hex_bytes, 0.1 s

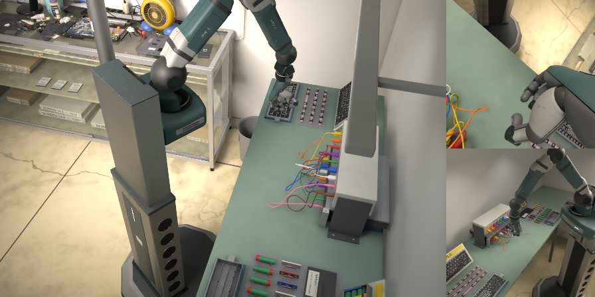R 258 1021 1284, 59 79 -19, -74 62 27, 13, tips 16 26 106, 18 64 104, 6 44 72. Base. Camera 1255, 0 69 72, 100 0 0

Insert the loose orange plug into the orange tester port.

80580B7EE800800800BEE8027F2804801815801800800800800800800
